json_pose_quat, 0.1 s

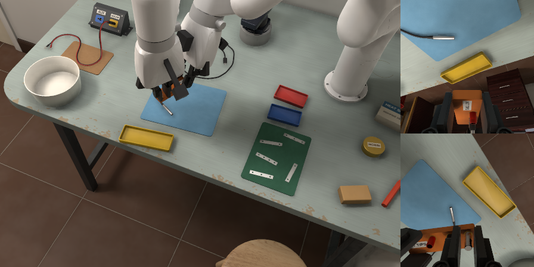R 477 -33 989, 0 0 -100, 88 -48 0, 14. L 402 -21 972, 40 -14 -91, 34 94 0, 29. Camera 949 336 1679, -49 -28 -83, -51 86 1
{"right": {"position": [0.477, -0.033, 0.989], "rotation": [0.001, -0.860, -0.510, 0.002], "gripper": 0.014}, "left": {"position": [0.402, -0.021, 0.972], "rotation": [0.214, 0.167, 0.962, -0.036], "gripper": 0.029}}

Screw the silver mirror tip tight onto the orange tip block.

{"right": {"position": [0.474, -0.033, 0.989], "rotation": [0.005, -0.741, -0.671, 0.001], "gripper": 0.000}, "left": {"gripper": 0.000}}
